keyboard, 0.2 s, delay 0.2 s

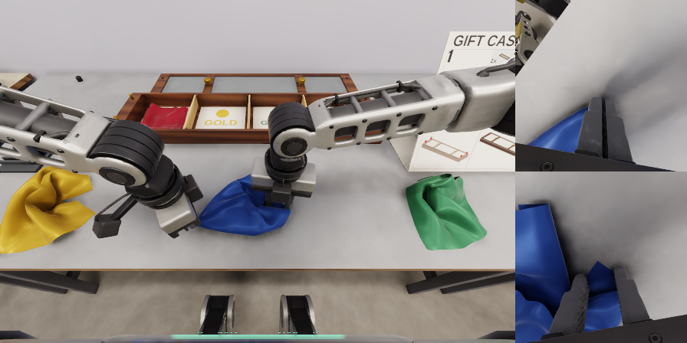R 46 398 222, 0 100 0, 99 0 -15, 28. L -131 382 173, 9 99 5, -50 0 87, 2. Base. Head 0 52. Camera 412, 0 79 61, 100 0 0

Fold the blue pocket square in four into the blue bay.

R> x12 L> x2
